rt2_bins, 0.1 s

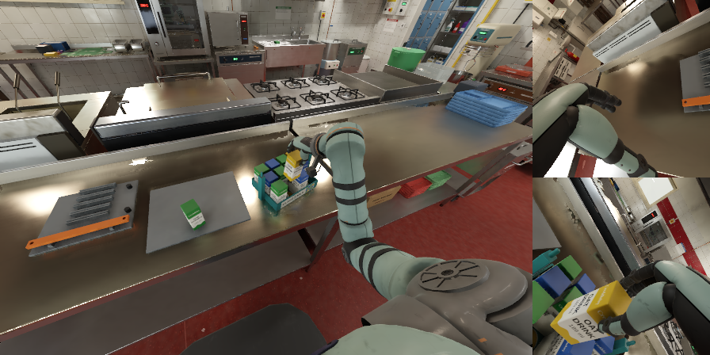R 486 -301 209, 31 -12 -94, 93 24 27, 40, tips 13 17 106, 19 68 107, 2 69 108. L 420 504 335, 0 0 -100, -77 -64 0, 81, tips 13 10 103, 18 -89 104, 3 -90 105. Base. Head -22 41. Camera 109 -31 567, 65 -28 -71, -37 -93 3

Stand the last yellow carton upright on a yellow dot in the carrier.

0 128 128 119 128 129 128 178 128 128 128 128 128 128 128 128 128 128 128 128 128 128 128 0 128 128 128 128 128 128 128 128 128 128 128 128 128 128
